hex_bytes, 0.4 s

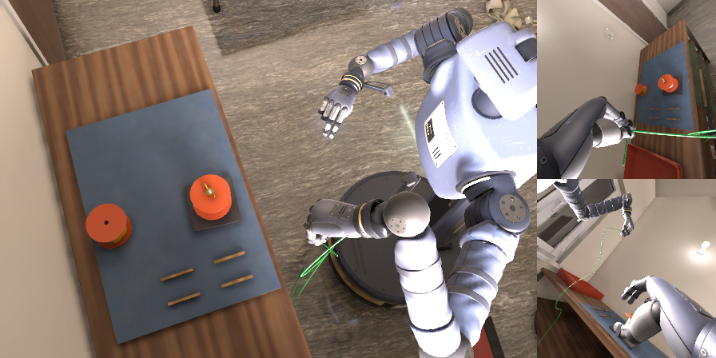R 188 1405 688, -41 53 -74, -26 -85 -46, 43, tips 15 18 124, 24 76 125, 6 75 125, -10 40 66, -21 39 59. L 112 1045 290, -20 94 -28, 85 2 -52, 0, tips 16 -44 125, 24 -51 126, 7 -48 126, -10 -43 56, -22 -42 51. Base. Camera 2355, 1 93 36, 100 -1 0

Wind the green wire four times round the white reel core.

8008008008008008008D0800800800800800800800800800800800800800800800808774482917701A3BFFF800800800800800800800800800800800800800800800800800800
